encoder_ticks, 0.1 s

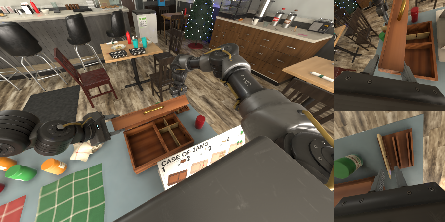R joints 94 30 -121 62 -65 17 -55, 629 -365 106, 0 0 -100, 1 -100 0, 28. L joints 110 32 -124 134 -15 -30 70, 465 35 267, 40 -68 -62, -85 -1 -53, 55. Torso joints 778. Base. Head -26 49. Camera 120 -34 671, 60 -29 -75, -43 -90 0
3120,2385,671,2759,1304,2236,1422,28,3299,2407,635,3575,1878,1701,2845,55,778,0,0,2048,1756,2602

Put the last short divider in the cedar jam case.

3101,2378,675,2757,1317,2224,1431,28,3300,2406,635,3574,1877,1702,2847,55,778,0,0,2048,1756,2602
